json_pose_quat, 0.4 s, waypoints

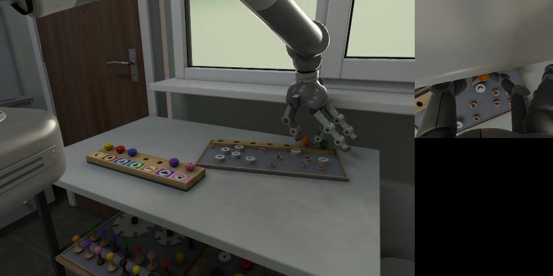R 722 -423 57, 17 -9 -98, -48 -88 0, 24, tips 0 -25 176, 30 125 157, 0 22 178, -30 125 157. Base. Camera -116 -360 351, 90 27 -35, 28 -96 -2
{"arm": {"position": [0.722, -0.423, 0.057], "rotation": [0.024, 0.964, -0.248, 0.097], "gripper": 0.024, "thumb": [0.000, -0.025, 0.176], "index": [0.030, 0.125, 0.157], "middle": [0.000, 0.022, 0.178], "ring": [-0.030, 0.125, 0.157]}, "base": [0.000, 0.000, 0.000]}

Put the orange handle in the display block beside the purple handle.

{"arm": {"position": [0.705, -0.393, 0.083], "rotation": [0.019, 0.977, -0.189, 0.099], "gripper": 0.006, "thumb": [0.000, -0.011, 0.171], "index": [0.030, 0.112, 0.166], "middle": [0.000, -0.001, 0.169], "ring": [-0.030, 0.113, 0.166]}}
